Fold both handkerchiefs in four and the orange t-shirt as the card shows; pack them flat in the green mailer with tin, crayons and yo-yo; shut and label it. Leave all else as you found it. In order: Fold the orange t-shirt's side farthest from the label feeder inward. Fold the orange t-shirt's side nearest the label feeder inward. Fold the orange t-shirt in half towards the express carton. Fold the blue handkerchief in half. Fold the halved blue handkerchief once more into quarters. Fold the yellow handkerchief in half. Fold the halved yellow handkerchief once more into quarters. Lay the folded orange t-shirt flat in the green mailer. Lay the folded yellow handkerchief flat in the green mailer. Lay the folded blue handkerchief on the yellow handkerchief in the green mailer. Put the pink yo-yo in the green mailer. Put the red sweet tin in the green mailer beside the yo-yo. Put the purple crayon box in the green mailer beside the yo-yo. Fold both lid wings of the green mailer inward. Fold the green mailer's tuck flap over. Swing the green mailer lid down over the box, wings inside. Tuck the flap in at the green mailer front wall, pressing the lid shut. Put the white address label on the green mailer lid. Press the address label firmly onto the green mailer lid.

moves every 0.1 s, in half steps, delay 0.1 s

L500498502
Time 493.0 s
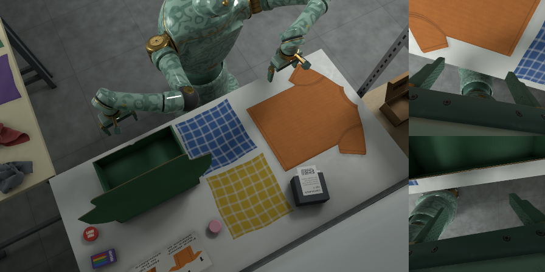C568 R400813387500600500415500448110e468780399 L561802437500600500415500447110e598759499

B500505498
R498498502 B500517493
B501533486
R505494505 B501545481
B501550479
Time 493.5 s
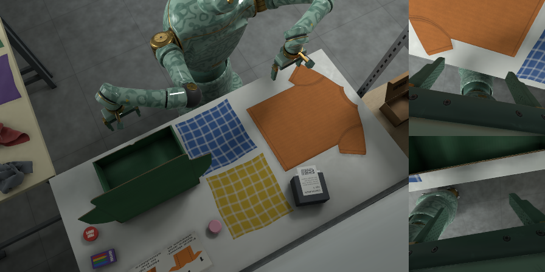C568 R404813394500600500413500450110e472780403 L567801439500600500414500450110e603759500

B501547480
B501539483
L496500499 B501525489
hold
hold
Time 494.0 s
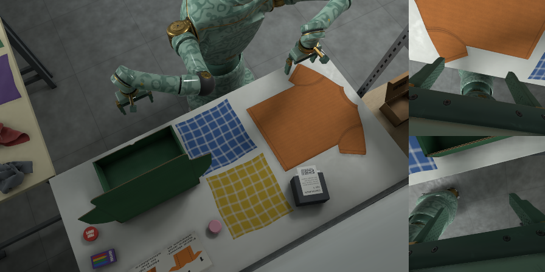C568 R415813409500600500410500456110e483780415 L579802444500600500411500455110e620759502

hold
hold
hold
hold
hold
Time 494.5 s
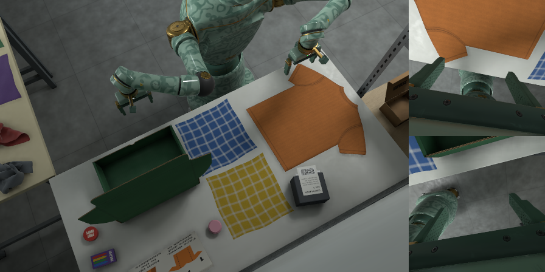C568 R414813408500600500410500456110e483780414 L579802443500600500411500455110e620759502

hold
R497494505500500502500
R490486512501500504500
R483476519503502508500e491498498
R477464529506502511500e485502495
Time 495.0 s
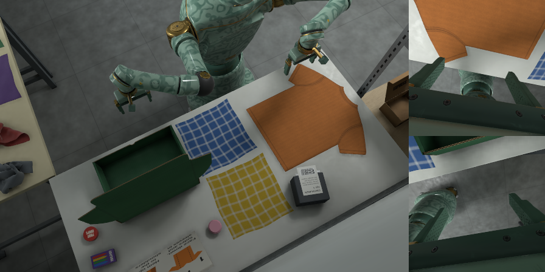C568 R413811410498600501410498456110e483780415 L579802443500600500411500455110e620759502

R473452540506504513500e483498495
R471442550509506517500e479494496
R470432560511506518500e477496494
R474422570514508520500e475494494
R482414581516512521500e470496493
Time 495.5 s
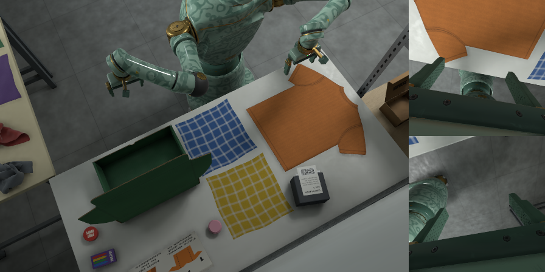C568 R405795422483598510409488459110e477779413 L579802443500600500411500455110e620759502

R492408589520516523500e466496494
R505404595523520524500e466498494
R522400600522522522500e464498494
R541404600522524520500e458496495
R555412598520526519500e453496496
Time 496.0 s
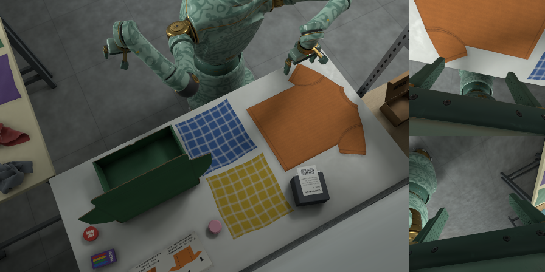C568 R407769447466589531408475471110e468776412 L579802443500600500411500455110e620759502

R565422590517524517500e447496498
R574436580517520515500e443494500
R582450568517518513500e442494503
R588464557516518511500e436494506
R591476542516518509500e438496507
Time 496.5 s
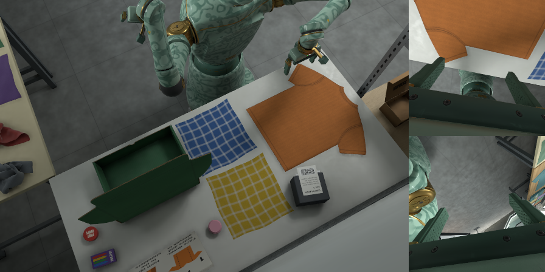C568 R427751468461576551408463484110e455775412 L579802443500600500411500455110e620759502

R592488526516520507500e441498509
R591500510515520505500e437502510
R586512494517520505500e437506510
R578520482517518503500e443508510
R566528474516518501500e444510514 Le500500500
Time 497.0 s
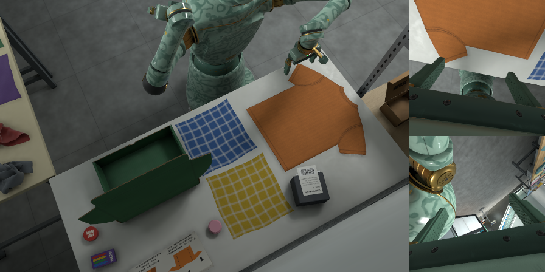C568 R452750472465564568410458494110e439775414 L579802443500600500411500455110e620759502

R555534470516518501500e442512519
R546540463516516501500e448512518 Le500500502
R536542461514514499500e454514517
R526542463514514497500e460516515
R516540467512512498500e462514517
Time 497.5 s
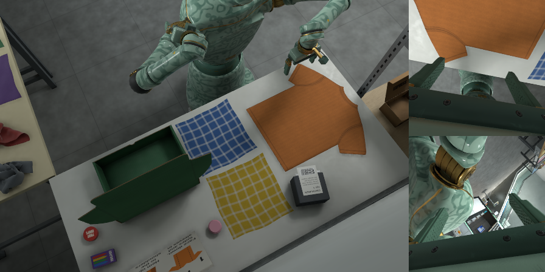C568 R465761462475551582410457500110e425778418 L579802443500600500411500455110e620759502

R511540470512510498500e469510518
R507538474510508498500e468510516
R502532477508508499500e478510512
R499526484506506499500e483510509
R500520488506504499500e489508506
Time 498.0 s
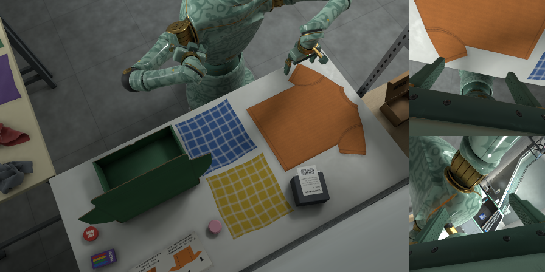C568 R467771454484542589409458503110e416782422 L578802443500600500411500455110e620759502

R501512494504502499500e491504506
R500506498e496500503
hold
hold
hold
hold
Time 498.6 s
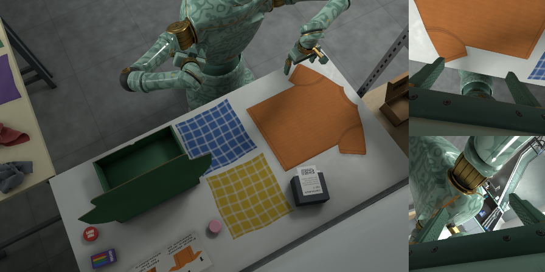C568 R467773453485540590409458503110e414783423 L579802443500600500411500455110e620759502

hold
R498498502
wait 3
R504504501498502500500
R519522494488504500500
R541548480470504503500e523484490
R564574462452506505500e540474483
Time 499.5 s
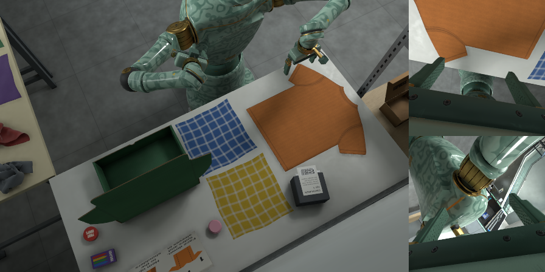C568 R470777452486546588410458508110e415782423 L578802443500600500411500455110e620759502

R581596440434506506500e555464480
R590606414420504505500e563460480
R594602389407500503500e572452485
R593586365399494502500e577450490
R589556352396486501500e579448498
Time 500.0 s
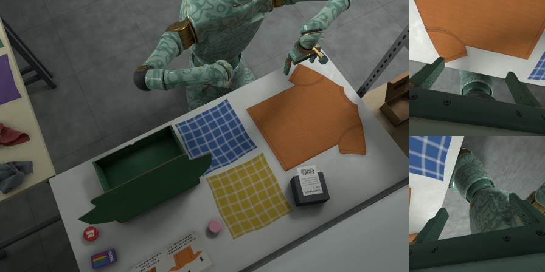C568 R493804429484591537412470536110e430772418 L579802443500600500411500455110e620759502

R585522354398480500500
R582492369407476501500
R572472393421476500500
R557466424439480501500
R538472454460484501500
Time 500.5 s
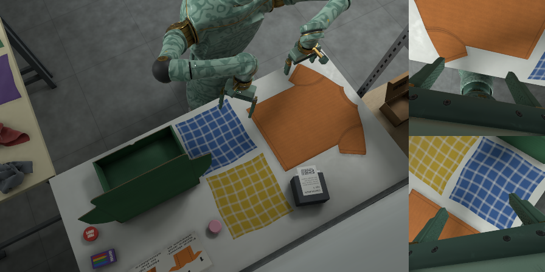C568 R514806395484589456405499531110e450760419 L579802443500600500411500455110e620759502

R521484480
R505494495494498499500
hold
hold
R501502504500498500493 L501502504500498500493
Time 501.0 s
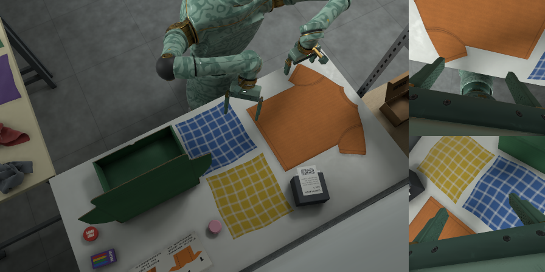C568 R518804391487582444403502526110e454758420 L579802443500600500411500455110e620759502

R507516515508490501500 L504516513500494500500
R515530528514484501493 L509530525500488500488
R518534533517480503500 L512536532500486500500
R518536533519478503493 L512538532500486500493
R516536534519480503500 L512538532500484500500
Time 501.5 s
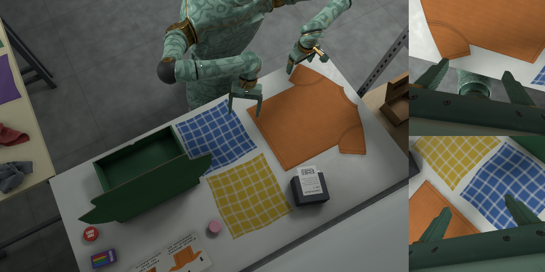C568 R522810397492587452401498513089e454761418 L581808449500600500415500447089e624761506

R516536534519480503493 L512538530500484500492
R518536533519480503500 L512536530500486500500
R518536531516478501493 L512536532500486500493
R516536534517480503500 L512536532500484500500
R516536534519480503492 L512536530500484500493
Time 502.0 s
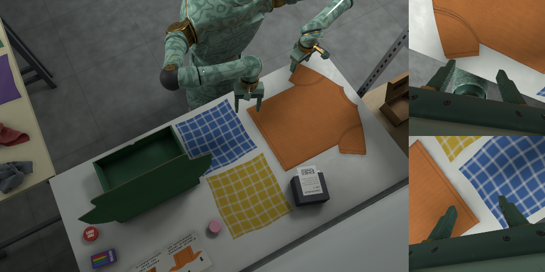C568 R526820405498594466400496493075e456767415 L584819457500600499424500435074e630766513

R518536533519480503500 L512538530502486500500
R518536531519480503493 L512538532502486500493
R518536531518478501500 L512536532500486500500
R516534534518478501493 L512536530500484500493
R516536534517480503500 L512538530500484500500
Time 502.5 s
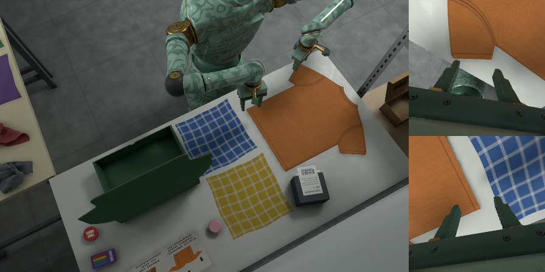C568 R531830414501599483404496473053e459774412 L588830465500600500434500425053e635771520

R518536533517480503493 L512538530500486500493
R518536533519480503500 L512538532500486500500
R516532530517482503500 L511534528500486500500
R510520519510488500500 L505520517
L501504508500498500500
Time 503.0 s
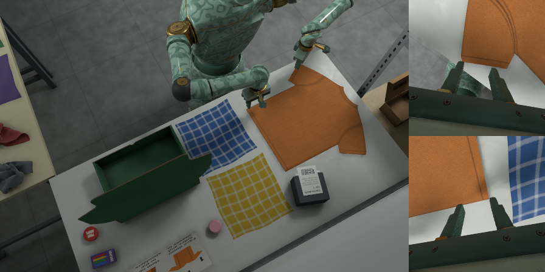C568 R536840423500600499410500456046e465782410 L591840473500600500445500417046e639777527

hold
hold
R498510502 L500510500
R499520504 L498520498
R499524504 L496524499
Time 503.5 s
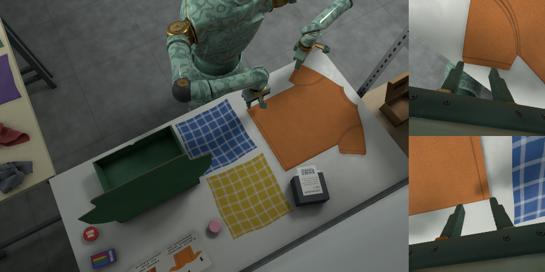C568 R536842423500600500411500455046e465783410 L591842473500600500445500417046e640778528

R499522506 L498524500
R499522506 L498522500
R501524504 L498522500
R499524504 L498524500
R499520506 L498522500
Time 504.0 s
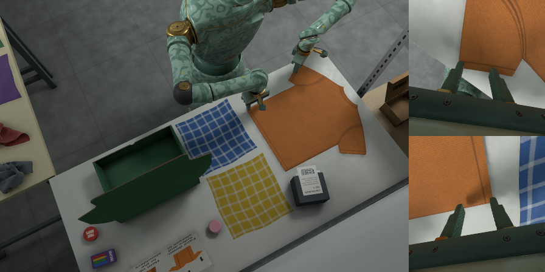C568 R536849424500600500411500455046e466787409 L591848473500600500445500417046e640782526

R499512504 L498512500
hold
hold
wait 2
R500502500 L498502500
R500504500e502510500 L498504500
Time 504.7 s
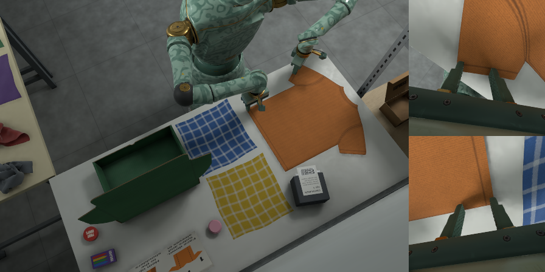C568 R536851425501600500411500455046e466789409 L590851473500600500445500417046e640783525

hold
L500500502
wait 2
R500500502 L500500500
R500502502 L500502500
hold
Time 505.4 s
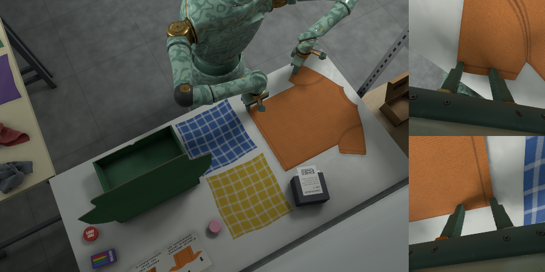C568 R536852425501600500411500455046e466790409 L590852473500600500445500417046e640784525

R498500500
hold
hold
R500502500 L500502502
L500504502
R500502502
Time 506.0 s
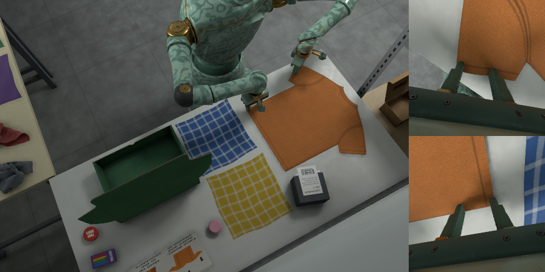C568 R536852425501600500411500455046e466790409 L590852473500600500445500417046e640784525

R500500502
L500504500
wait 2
R500502500
R500504500
hold
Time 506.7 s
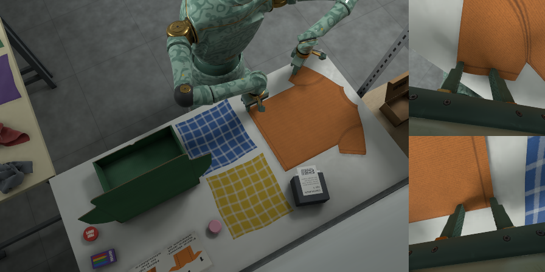C568 R536853425501600500411500455046e466791409 L590852473500600499445500417046e640784525

hold
R502502502500500500492 L498504498502500500492
R505502503500500500490 L497504496502500500490
R505502503500500500494 L497504496500500500493
R505502503500500500490 L497504496500500500490
R507502503 L495504497e501510492
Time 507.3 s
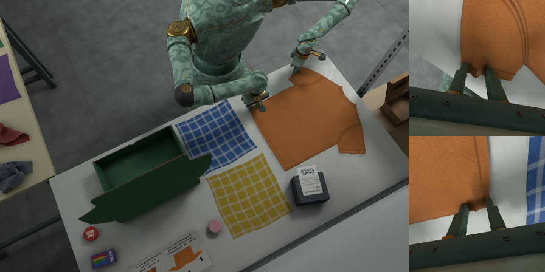C568 R537853425500600500411500455032e467791409 L590852472500600500445500417032e640784524

R507502503500500500492 L495504495500500500492e501506494
R505502503 L497504494e499504492
R505502503502500500494 L497504496500500498494
R505502503 L495502497
R507502505500500500494 L495502495500500500494
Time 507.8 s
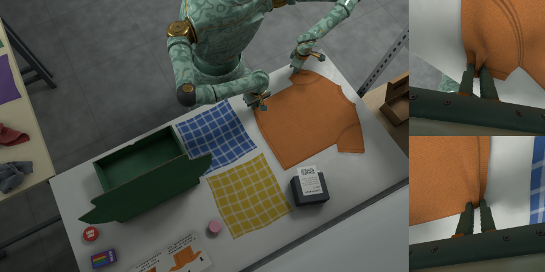C568 R538853426500600500411500455012e468791409 L589852471500600500445500417012e640784522

R507502507500500500494 L495504493500500500494
R509502504 L495502493
R507502503 L495502495
hold
hold
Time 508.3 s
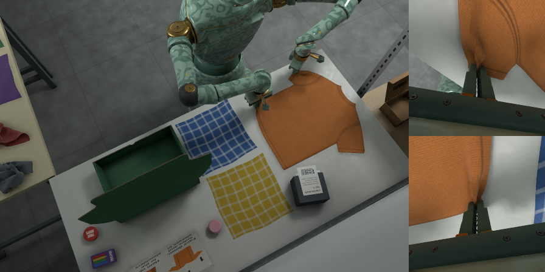C568 R540853427500600500411500455004e470791409 L588852469500600500445500417004e639784519

hold
hold
R500494500 L500488498500504500500
R500486500 L501474496500508500500
R500482500 L503468493500508500500
R500480500 L505466493500508500500
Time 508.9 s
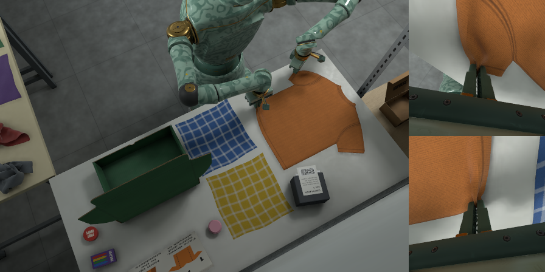C568 R540851427500600500411500455004e470790409 L588848468500600500442500419004e639783520

R502480498 L504466491500510500500
R501482496 L506468489500510500500
R501484496 L508468486500510500500
R501482496 L507466484500510500500
R503482493502500502500 L509464482500512500500
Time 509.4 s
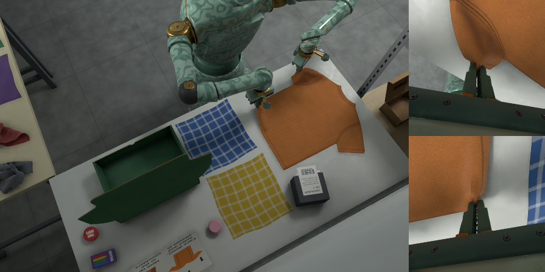C568 R541846425500600500411500455004e470787410 L590840465500600500435500424004e638779520

R504482491504500501500 L512464477500516500500
R506484489505500503500 L515466473500518500500
R506484487505500503500 L519466468500518500500
R506486487505500503500 L520468466500518500500
R506488487505500503500 L518474466500518500500
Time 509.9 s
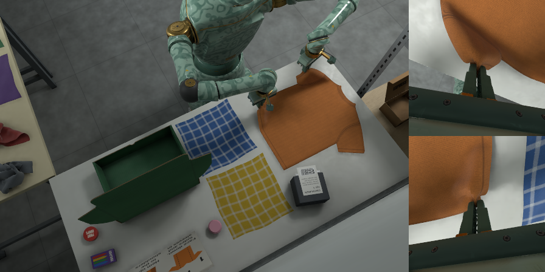C568 R542842422498600504411500455004e472784410 L594830458500600500424500435004e636775518

R505490485507500503500 L518480466502518502500
R505492485509500502500 L518484466505516503500
R507494484507500503500 L518488466505514503500
R507494484507500505500 L519490468505514503500
R505494485507500505500 L519492468507516503500
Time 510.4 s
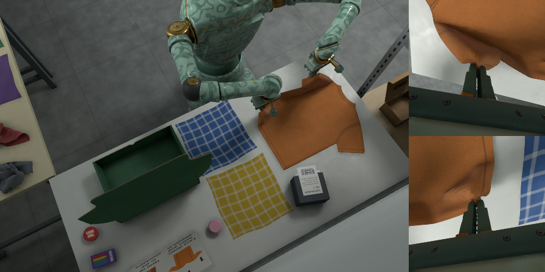C568 R544840418495599511411500455004e474783411 L599825448498600504415500448004e634775512

R505496485507500503500 L517494468507514503500
R504498491504500501500 L511496480502508502500
hold
hold
hold
